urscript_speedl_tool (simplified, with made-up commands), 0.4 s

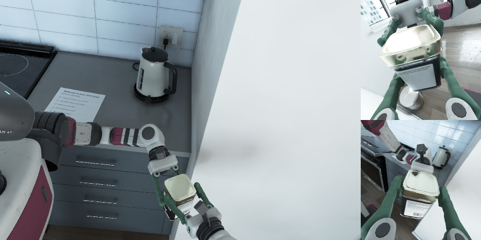R 101 696 425, -47 21 86, 88 1 48, 80. L 84 755 455, 43 31 -85, -89 0 -45, 73. Camera 1807, 9 69 72, 99 -13 0

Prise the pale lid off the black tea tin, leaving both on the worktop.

right: speedl(in_tool([0.001, 0.001, 0.000, 0.00, 0.00, 0.00]), a=5)
right: rq_move(74)
left: speedl(in_tool([0.000, 0.000, 0.000, 0.00, 0.00, 0.00]), a=5)
left: rq_move(92)
